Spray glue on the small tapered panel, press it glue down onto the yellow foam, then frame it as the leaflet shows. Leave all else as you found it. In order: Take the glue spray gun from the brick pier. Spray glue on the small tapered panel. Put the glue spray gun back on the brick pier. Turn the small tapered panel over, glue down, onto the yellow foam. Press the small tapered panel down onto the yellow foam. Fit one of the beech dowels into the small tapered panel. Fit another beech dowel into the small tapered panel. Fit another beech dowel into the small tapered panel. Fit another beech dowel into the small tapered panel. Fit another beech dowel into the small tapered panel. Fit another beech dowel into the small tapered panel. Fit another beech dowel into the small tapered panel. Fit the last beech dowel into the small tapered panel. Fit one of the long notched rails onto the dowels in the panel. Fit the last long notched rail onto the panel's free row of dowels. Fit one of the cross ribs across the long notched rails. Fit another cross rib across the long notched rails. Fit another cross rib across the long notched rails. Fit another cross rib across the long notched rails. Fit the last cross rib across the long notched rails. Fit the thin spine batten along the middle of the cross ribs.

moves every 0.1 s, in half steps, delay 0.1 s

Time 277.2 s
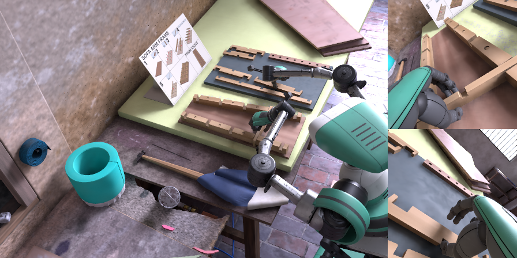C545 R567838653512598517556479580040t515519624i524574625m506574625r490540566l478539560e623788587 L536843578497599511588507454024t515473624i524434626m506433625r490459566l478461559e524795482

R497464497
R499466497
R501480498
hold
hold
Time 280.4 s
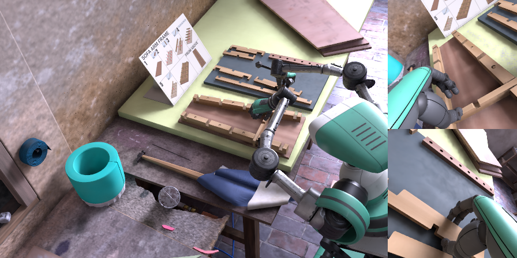C545 R571840647500600499558501581031t515524624i524570625m506569625r490540561l479540555e633787590 L536824578497599511588507454024t515472624i524434626m506433625r490459566l478461559e527786482

R500450500m500492498r500501497l500500498
R502442501
R502438501r500501497l500500498e497476490
R502452501e496478492
R500474500
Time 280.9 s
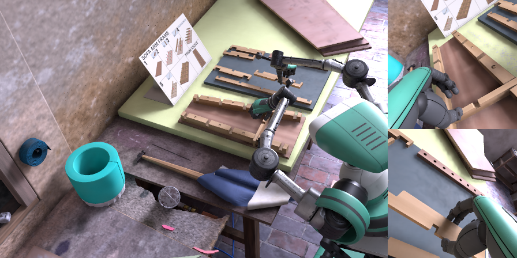C545 R571827647499600499558502581031t515523624i524570626m506569625r490541558l479540552e633782588 L536824578497599511588507454024t515472624i524434626m506433625r490459566l478461559e527786482

Rr500501499l500501499
hold
hold
R492490455485496506500r499501499l500501499 L501482477501516503500t500501500i500499500
R486484413470490513500 L500466458504534506500
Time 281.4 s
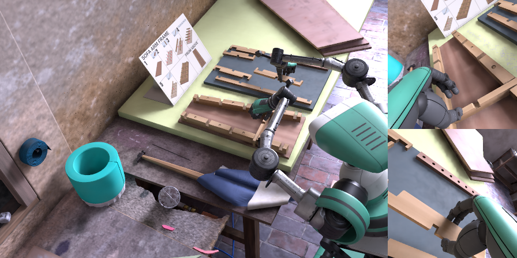C545 R571826644498600495557505582031t515523624i524570626m506569625r490542557l478541551e633782588 L536823577497599511586508450024t515473624i524434626m506433625r490459566l478461559e525786480

R483478390463488515500 L497458446506542506500
R481480390461488514500e521494501 L499460447505542504500
R480482392461490516500e519494500 L500464449503540503500
R480484392461490516500e518500502 L500464449505540504500e463498428
R482484392461488516500e516506503 L501462448505542504500e468500428
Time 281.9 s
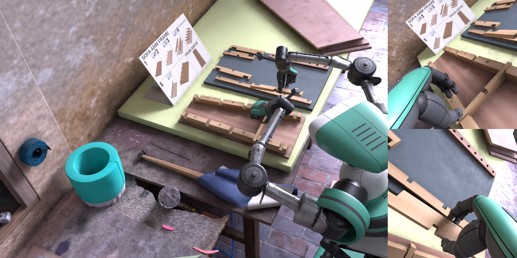C545 R565821615487592463546539580031t515523624i524570626m506569625r490542556l478542551e640781589 L536813564498599517562515423025t515473624i524433626m506433625r490459566l478461559e513785462

R481482390461488516500e514506503 L499460447505542504500
R481484390461488516500e511510504 L499462449504542506500
R478484391461488516500e505510504 L499460449504542506500
R478484391459488515500e501508503 L499462449503540503500
R479484389459488515500 L499462449503540503500
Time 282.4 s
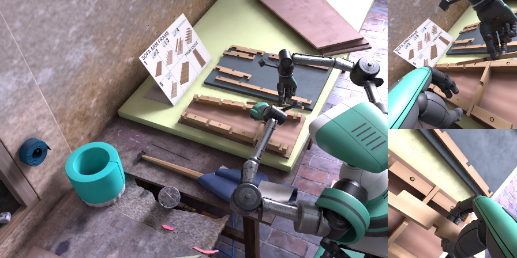C545 R559816585481572433529569566031t515523624i524570626m506569625r490542556l478542551e642783590 L535803551500598522529521406025t515473624i524433626m506433625r490459566l478461559e507787444

R479486389461488516500 L500462449505542504500
R479486389461488516500 L500462451505542504500
R479486389461488516500 L499472453505540504500
R479486389461488516500e490512503 L500484458503538503500
R477486388461488516500e489514502 L501512477501526503500
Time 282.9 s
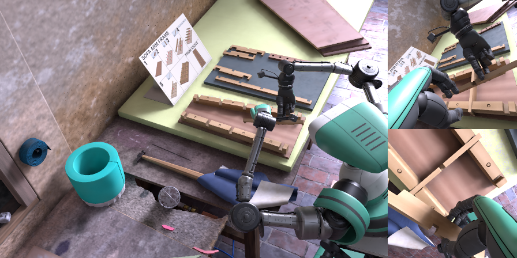C545 R553811556481543412512590541031t515524624i524570626m506569625r490542556l478542551e642787591 L535795538504597525492526404025t515473624i524433626m506433625r490459566l478461559e505792432

R480486394463490515500e489514502 L503534499500512500500
R489492433476494509500 L502534507
R496496475
R499498496496500501500
hold
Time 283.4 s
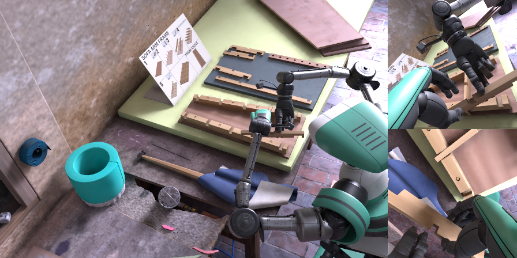C545 R550809541483526405505597525031t515524624i524570626m506569625r490542556l478542551e640789591 L536800538506597525487526404025t515473624i524433626m506433625r490459566l478461559e504795431

R500500500
hold
hold
L499518504500504500500
L497538508502508501500
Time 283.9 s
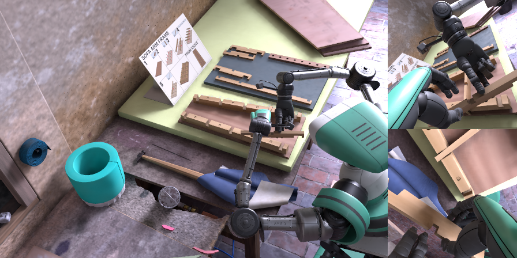C545 R550809541483525405504597525031t515524624i524570626m506569625r490542556l478542551e640789591 L536801539506597525486526404025t515473624i524433626m506433625r490459566l478461559e504796431

L498548512
L501542511
L502524507
hold
hold
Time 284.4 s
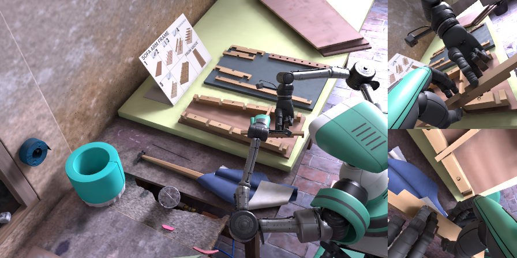C545 R550809541483525405505597525031t515524624i524570626m506569625r490542556l478542551e640789591 L535810541506596526484526405025t515473624i524433626m506433625r490459566l478461559e504801431

hold
Lt500497500i500503500m500502500
Lt500495500i500506500m500504500
Lt500495500m500504500
Lt500495500i500506500m500504500
Lt500496500i500506500m500504500
Lt500496500i500506500m500504500
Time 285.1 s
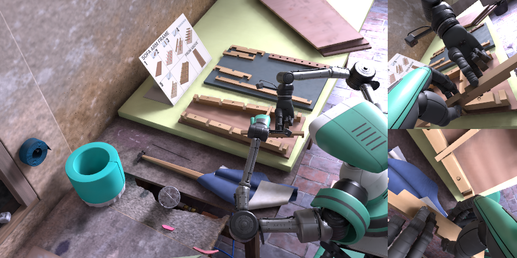C545 R550809541483525405505597525031t515524624i524570626m506569625r490542556l478542551e640789591 L535810541506596526484526405013t515467624i524441626m506439625r490459566l478461559e504800431

L503500499t500495500i500506500m500505500
Lt500500499i500501499m500505500
Lt500500499m500505500
Rt500516497r500501500 Lt501494498i499505498m500501499
Lt501486497i499508498m500502498r500500498l501499498
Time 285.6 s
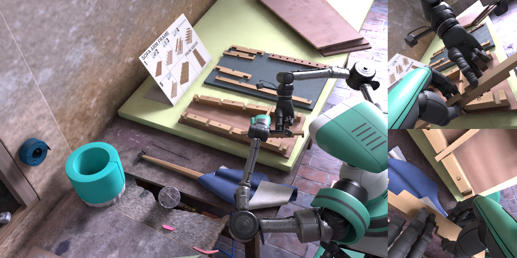C545 R550809541483525405505597525031t515524624i524570626m506569625r490542556l478542551e640789591 L536810541506596526484526405010t515468624i524443625m506444626r490459566l478461559e504801431

Lt502481495i498510498m500504497r500500497
Lt502481494i498511497m500506497l501499497
Lm500507497r500500497
Lt502483494r500500497l500500498
Li497511496l500500498
Lr500500497l500500498
Rt500512497i499493498m500494498
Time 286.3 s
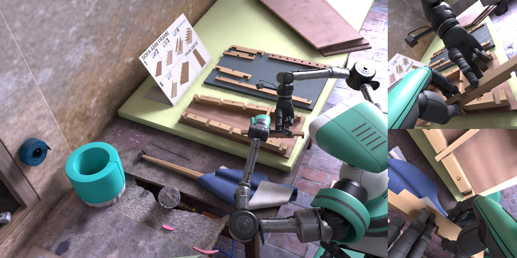C545 R550809541483525405505597525031t515524625i524570626m506570626r490543556l478542551e640789591 L536810541507596526484527405007t515465625i524444626m507443625r490459560l479460554e504801431

Rt500504499i500498499m500498499 Lr500499497l500499498
Rt500499500i500501500m500501500
Rt500499500i500501500m500501500
Rt500498500i500502500m500502500 Lr500499498l500499498
Rt500498500i500502500m500502500
Rt500495500i500504500m500504500r500499501l500499501
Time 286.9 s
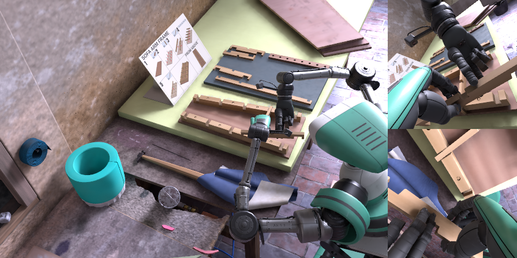C545 R550809541483525405504597525037t515522625i524573626m506573626r490543556l478542551e640789591 L536810541507596526484526405007t514465624i524444626m507443625r490458557l478458551e504801431

Rt500496500r500498504 L500498500
Ri500502500r500499504l500499504
Ri500500499r500499507l501499504
Ri500499500m500499500l501499506
Rr500499505 Lt504483494m499507496r500499499
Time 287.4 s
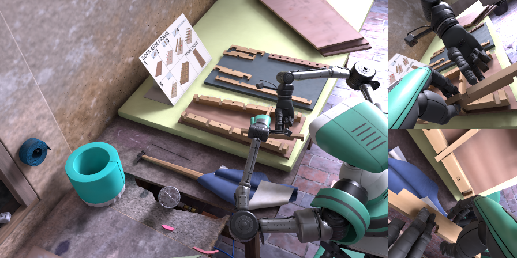C545 R550809541483525405504597525043t515518625i524576625m506576626r490541563l478540556e640789591 L536810541506596526484526405007t514465624i524444626m507443625r490458556l478458551e504801431

Rr500500502l500500503
Rt500501500r500500502l500500502
hold
R504498506502500501500 L500500494
R519492536508498501500 L496512463500496500500e502500456
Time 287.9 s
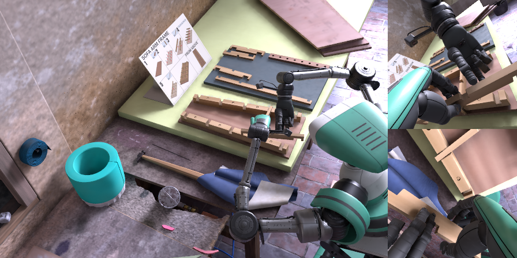C545 R550809542483525405504597525042t515518625i524575626m506575626r490541566l478539559e640789591 L535810540506596526484526405007t514465624i524444626m506443625r490457556l478458551e504801430

R535486569516494501500 L495522435499490497500
R540490581528490503500 L509522456497476497500
R537498576540484505500 L523518501493464496500
R534504573549482506500e519478494 L533516534491458495500
R535506571551482505500 L534512543491456495500
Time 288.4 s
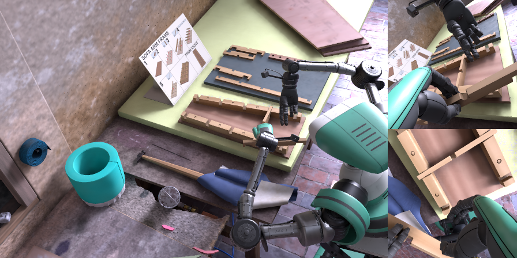C545 R560809561491550414497586551042t515518625i524575626m506575626r490541566l478539559e646787591 L538815535504597523507523403007t514465624i524444626m506443625r490457556l478458551e504799426

R533504569551482505500 L534510541493456496500
R534504567551480505500 L534510541493456496500
R536506567551480505500 L536512542492456497500
R536508567551482505500 L536512544492456497500
R537508566551482505500 L534512543493456496500e531464593
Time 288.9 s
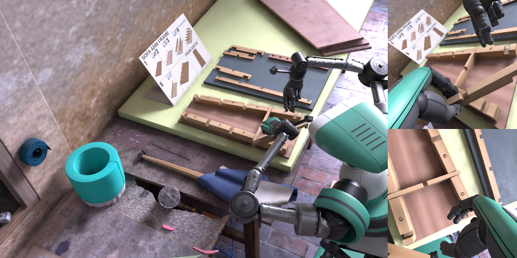C545 R569812580500583444483555582042t515518625i524575626m506575626r490541566l478539559e654786590 L547819546499599517545515412007t514465624i524444626m506443625r490457556l478458551e507792449

R535508565551482505500 L534512541493456496500e538466591
R535508565551482507500 L534510541493456496500
R535510563551482507500 L534512541493456496500
R537510564551482505500 L534512543493456496500
R535510559547482506500 L534512541492456497500e566474580
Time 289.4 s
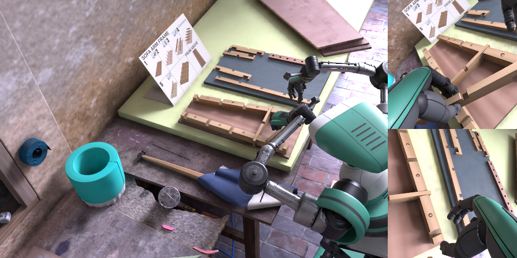C545 R579815598501599486467513593042t515518625i524575626m506575626r490541566l478539559e667791588 L556822557499599510577507436007t514465624i524444626m506443625r490457556l478458551e519786473

R521506537530488504500 L534518541492456497500e573460570
R508502513 L531524538495460496500e572458556
L519536525497472497500e548482538
L507542511
L501528503
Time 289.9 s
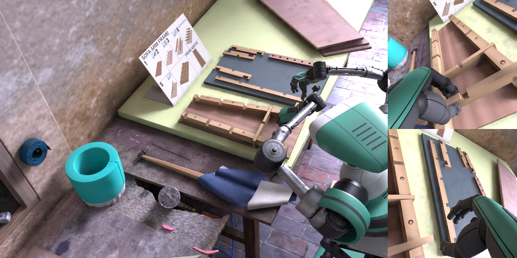C545 R581817604499600500462500593042t515518625i524575626m506575626r490541566l478539559e672794587 L562830565499600505592503461007t514465624i524444626m506443625r490457556l478458551e533780485

L500510500500500500500
hold
Lt505483494m499507497
hold
L501500498504502499500
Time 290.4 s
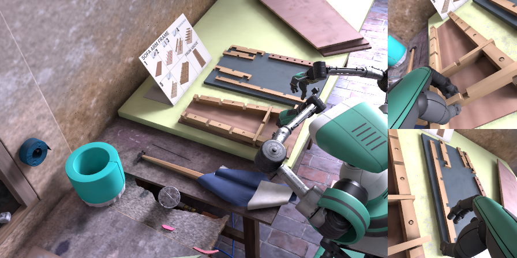C545 R581817604499600499462500593042t515518625i524575626m506575626r490541566l478539559e672794587 L562831565499600504592503461007t515465624i524444626m506443625r490457556l478458551e532781486

L501504498506504500500
L501508498
L500514500
L502518501
L502520501
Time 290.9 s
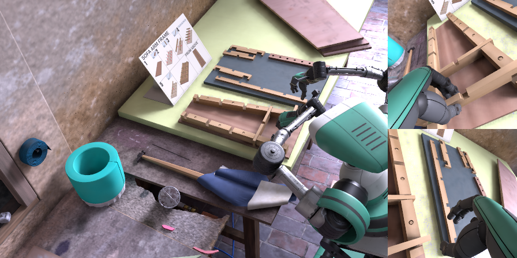C545 R581817604499600499462500593042t515518625i524575626m506575626r490541566l478539559e672794587 L562834565499600507591504459007t515465624i524444626m506443625r490457556l478458551e531782485

L501512498
L501504498
hold
hold
L500500500499502502500
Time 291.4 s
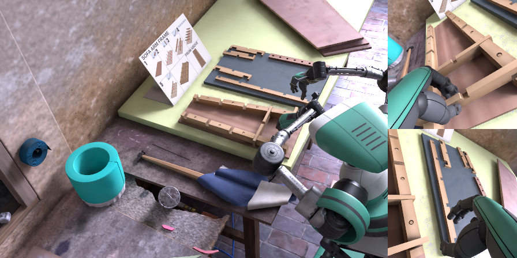C545 R581817604499600499462500593042t515518625i524575626m506575626r490541566l478539559e672794587 L562836565499600507591504459007t515465624i524444626m506443625r490457556l478458551e531783485

L500502500497504503500
L501504498
L501504496
L503502499
L504502499
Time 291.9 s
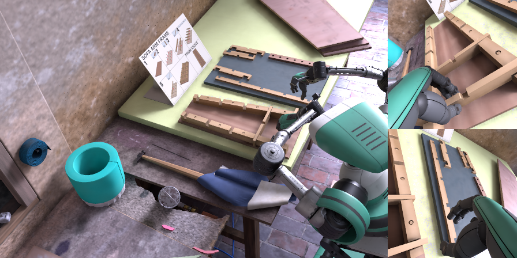C545 R581817604499600499462500593042t515518625i524575626m506575626r490541566l478539559e672794587 L562837565498600506590505458007t515465624i524444626m506443625r490457556l478458551e531783485

L504502501t503483494m500506497
L501502503
L497500503
L496500501
hold
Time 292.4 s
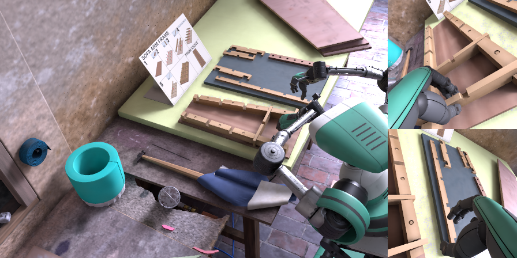C545 R581817604499600499462500593042t515518625i524575626m506575626r490541566l478539559e672794587 L562838565498600506590505457007t515465624i524444626m506443625r490457556l478458551e531784486

L499500497
L501502498
hold
L503502499
hold
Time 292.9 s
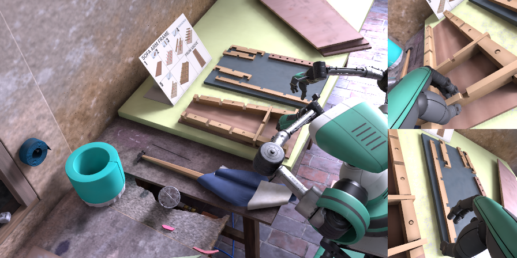C545 R581817604499600499462500593042t515518625i524575626m506575626r490541566l478539559e672794587 L562838565498600506590505458007t515465624i524444626m506443625r490457556l478458551e531784486

hold
hold
L500506500
L501512498
L501516498503500499500
L501514498t503483495i497512496
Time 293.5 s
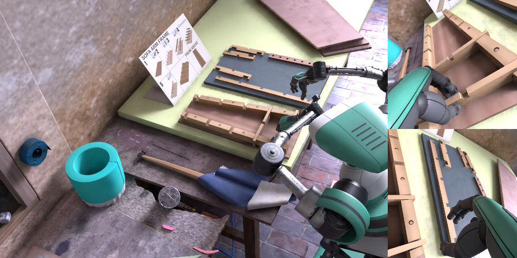C545 R581817604499600499462500593042t515518625i524575626m506575626r490541566l478539559e672794587 L562841565498600506590504458007t515465624i524444626m506443625r490457556l478458551e531785486

L500508500
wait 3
Lt502491498i499506498m500503499
Lt500499500i500499500m500501500
Lt500501500m500499500
Lt500501500i500498500m500498500
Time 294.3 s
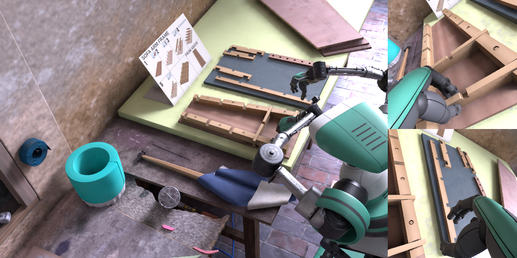C545 R581817604499600499462500593042t515518625i524575626m506575626r490541566l478539559e672794587 L562842565498600507590505458010t514467625i524442627m506442625r490457556l478458551e531786486

L501502498t500502500i500498500m500497500
Lt500502500i499497500m500497500
Lt501507499i499490499m500492500r500501504l500501503
Lt501505499i500492499m500494500
Lm500496500r500502507l501502506
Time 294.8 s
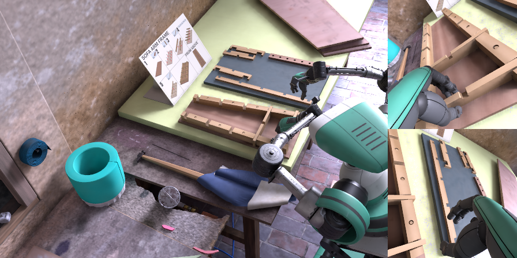C545 R581817604499600499462500593042t515518625i524575626m506575626r490541566l478539559e672794587 L562842565498600507590505458023t515472624i523435626m506434625r490458559l478459553e530786486

Li500499499l500501503
Lr500500503l500500503
Lr500500502l500500502
Lr500500502
hold
Lr500500502l501500501
L500480500r500501501
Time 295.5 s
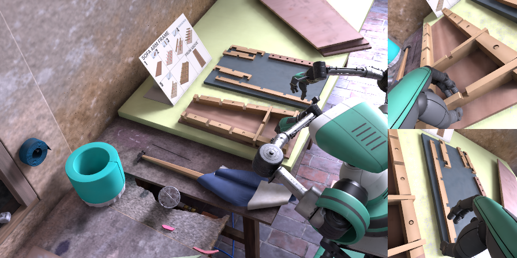C545 R581817604499600499462500593042t515518625i524575626m506575626r490541566l478539559e672794587 L562842565498600507590504458025t515473624i523434625m506434625r490459565l478460558e530786486

L500448500e506474496
L500422500l500501501e509460492
L503412499e510458491
L503432499e513460492
L500466500
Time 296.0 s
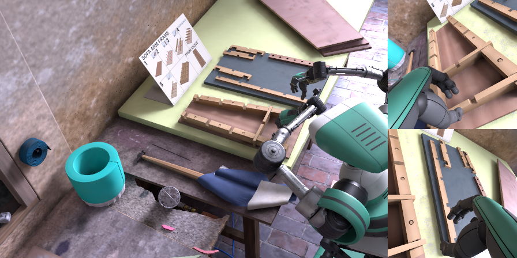C545 R581817604499600499462500593042t515518625i524575626m506575626r490541566l478539559e672794587 L562826565498600507590505458025t515473624i523434625m506434625r490460566l479461560e532777484

hold
hold
hold
L501498498 B501499501
B505498504
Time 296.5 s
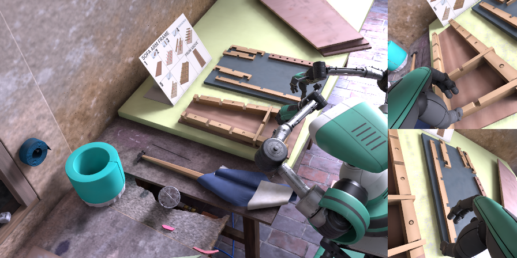C545 R581817604500600499462500593042t515518625i524575626m506575626r490541566l478539559e672794587 L562824565498600507591504458025t515473624i523434625m506434625r490460566l479461560e533776484

B511496509
B517494514
B522491519
B526489523
B530488526
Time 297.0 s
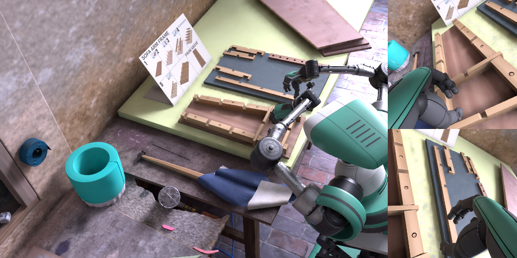C545 R570817608499600499458500591042t515518625i524575626m506575626r490541566l478539559e659794597 L553824568498600507592505462025t515473624i523434625m506434625r490460566l479461560e526776486

B533487529
B536486531
B538485533
B539485533
B538485532
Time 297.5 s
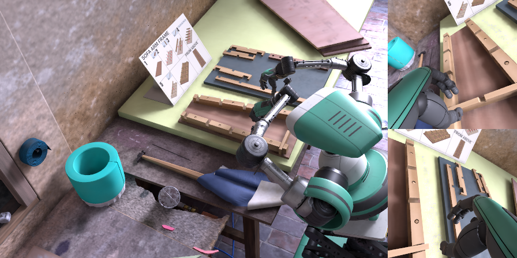C545 R543817617500600499448500585042t515518625i524575626m506575626r490541566l478539559e633794616 L531824575497600506596505472025t515473624i523434625m506434625r490460566l479461560e513776491

B536486531
B534487529
B531488527
B527489523
B522491519
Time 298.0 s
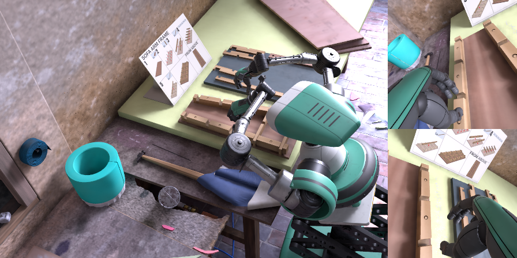C545 R516817622500600499439500579042t515518625i524575626m506575626r490541566l478539559e607794631 L508824580497600506598504483025t515473624i523434625m506434625r490460566l479461560e500776494

B517493514
B511496510
hold
hold
hold
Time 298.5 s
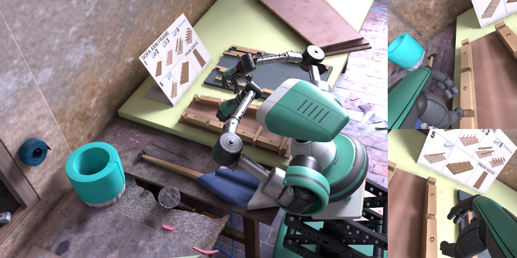C545 R507817623500600499436501577042t515518625i524575626m506575626r490541566l478539559e599794634 L500824581496600506599504486025t515473624i523434625m506434625r490460566l479461560e496776494

hold
hold
hold
hold
R517502544499514502500t500501500i500499500 Li500499500
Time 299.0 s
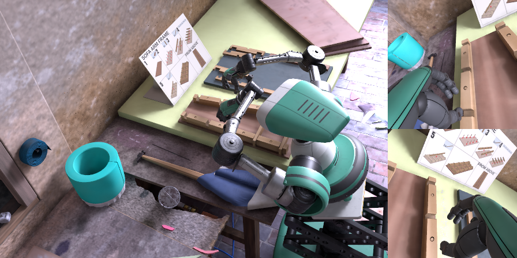C545 R507817623500600499436500577042t515518625i524575626m506575626r490541566l478539559e599794634 L501824581496600506599504486025t515473624i523434625m506434625r490460566l479461560e496776494

R528506590499528502500 Lm500499500
R535510614501536504500
R536508612501536504500
R536508610501536504500 Li500501500
R536508610501536503500
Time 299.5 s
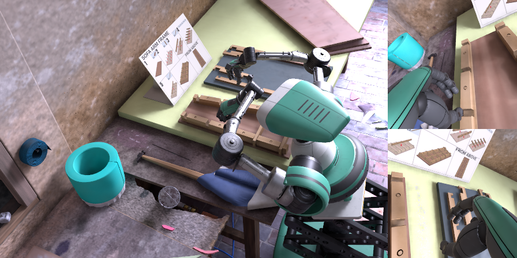C545 R515819647497600499458500591040t515519625i524574626m506575626r490541566l478539559e607799633 L501824581496600506599505486026t515473624i523433625m506433625r490460566l479461560e496776494

R536508610501536503500
R536508610501536503500
R536508612501536504500
R536508612502536505500
R534508609503536503500
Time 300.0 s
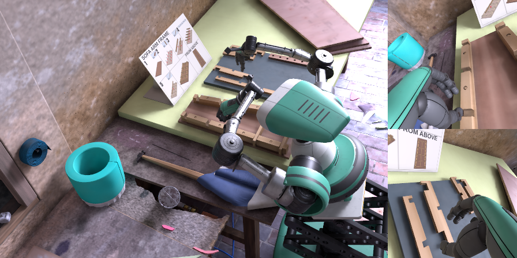C545 R524821676493600499490500599040t515519625i524574626m506575626r490541566l478539559e608800633 L501824581496600506599505486025t515473624i523434625m506433625r490460566l479461560e496776494

R534508609501536503500
R534508609501534504500e473488505
R534508609502536505500e466484505
R534506609503536503500e454482505
R532508608503534503500e443482506
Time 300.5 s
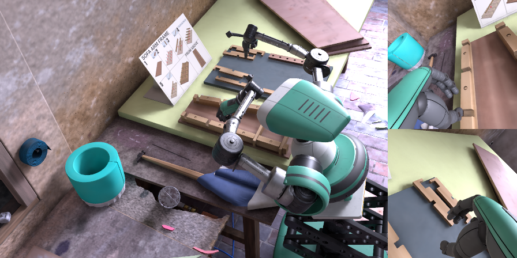C545 R534824705491600502522500598040t515519625i524574626m506575626r490541566l478539559e600797634 L501824581496600506599505486025t515473624i523434625m506433625r490460566l479461560e497775494

R529510601503532503500e432484502
R527512594503530503500e418484497
R523526575501524503500e418490493
R516548552502518501500
R507548530504510501500
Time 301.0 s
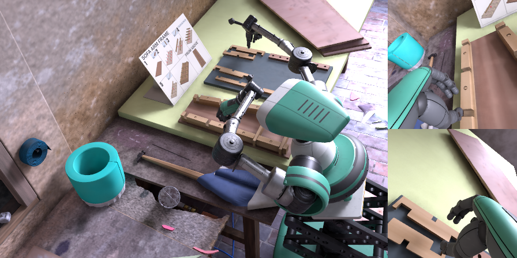C545 R541829728489599503546502589040t515519625i524574626m506575626r490541566l478539559e581795633 L501824581496600506599505486025t515473624i523434625m506433625r490460566l479461560e496776494

R500526513
R499504502502502501500
hold
hold
R499518496
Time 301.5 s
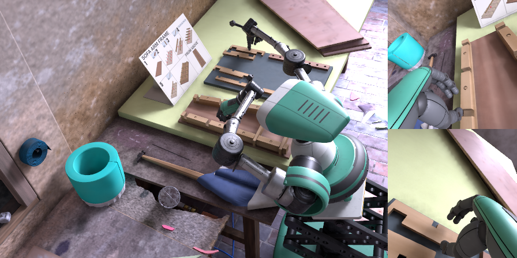C545 R542834731489599505549501587040t515519625i524574626m506575626r490541566l478539559e579796633 L501824580496600506599505486025t515473624i523434625m506433625r490460566l479461560e496776494

R501532492
R502536494
R501528498
hold
R501504498
